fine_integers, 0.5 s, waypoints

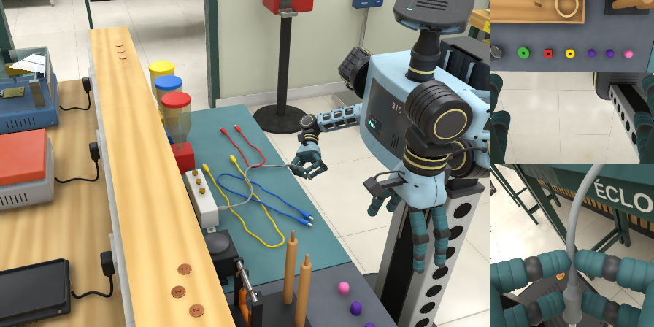R 175 -284 740, 41 83 -38, 76 -54 -37, 0, tips 19 -8 109, 19 9 109, -19 12 108, -19 -12 107. L 359 415 1167, 0 0 -100, 0 -100 0, 112, tips 19 66 131, 19 -66 131, -19 -66 131, -19 66 131. Base. Camera 781 863 1690, -26 -78 -57, -95 31 1
17464,-28413,74017,-19808,-7324,-10292,9,1858,-777,10869,1857,852,10893,-1857,1208,10774,-1857,-1165,10750,35885,41493,116680,31402,8,-24,11170,1858,6607,13106,1857,-6609,13104,-1857,-6609,13104,-1857,6609,13104,0,0,0

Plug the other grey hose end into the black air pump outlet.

20940,-27454,85017,-17767,-16089,-6477,0,1859,745,9392,1857,-1452,8393,-1857,-999,8599,-1857,926,8588,35929,41425,116700,31422,7,-31,11170,1857,6607,13106,1857,-6609,13104,-1857,-6609,13104,-1857,6609,13104,-4,35,3
